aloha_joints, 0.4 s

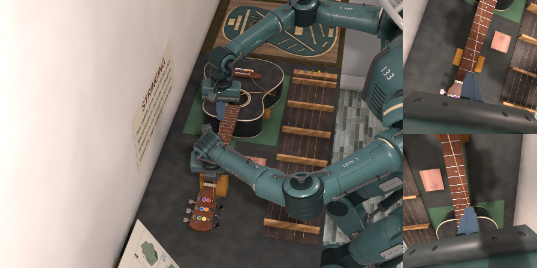R joints 91 11 -103 62 -83 77 134, 563 -49 832, 1 3 -100, 99 10 1, 0. L joints 82 44 -94 81 105 -66 -53, 533 187 816, 2 -39 -92, -100 -9 2, 0. Torso joints 321. Base. Camera 284 1339 2086, 17 -71 -69, -98 -22 -2
[1.437, 0.773, -1.645, 1.417, 1.834, -1.149, -0.925, 0.00, 1.586, 0.194, -1.801, 1.089, -1.443, 1.349, 2.347, 0.00, 0.321, 0.000, 0.000, 0.000]

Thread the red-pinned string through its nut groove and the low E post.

[1.378, 0.829, -1.596, 1.400, 1.911, -1.107, -0.992, 0.00, 1.584, 0.166, -1.799, 1.075, -1.443, 1.351, 2.361, 0.00, 0.321, 0.000, 0.000, 0.001]
